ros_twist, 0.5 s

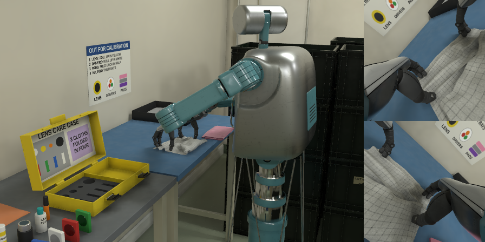R 464 -136 836, 2 3 -100, 100 -2 2, 63, tips 15 9 124, 21 86 125, 4 87 125. L 488 55 835, 1 -4 -100, -98 21 -2, 55, tips 15 -14 124, 21 -83 125, 4 -85 125. Base. Camera -440 1684 1462, 44 -86 -26, -89 -46 1

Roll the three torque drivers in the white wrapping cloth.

right_twist: {linear: {x: -0.007, y: -0.001, z: 0.000}, angular: {x: 0.00, y: 0.00, z: 0.00}}
right_gripper: {position: 0.053}
right_thumb: {thumb_x: 0.001, thumb_y: 0.023, thumb_z: 0.000}
right_index: {index_x: 0.000, index_y: -0.012, index_z: 0.000}
right_middle: {middle_x: 0.000, middle_y: -0.008, middle_z: 0.000}
left_twist: {linear: {x: -0.008, y: 0.001, z: 0.000}, angular: {x: 0.00, y: 0.00, z: 0.00}}
left_gripper: {position: 0.060}
left_thumb: {thumb_x: -0.001, thumb_y: -0.004, thumb_z: 0.000}
left_index: {index_x: 0.000, index_y: 0.005, index_z: 0.000}
left_middle: {middle_x: 0.000, middle_y: 0.004, middle_z: 0.001}
cmd_vel: {linear: {x: 0.000, y: 0.000}, angular: {z: 0.000}}
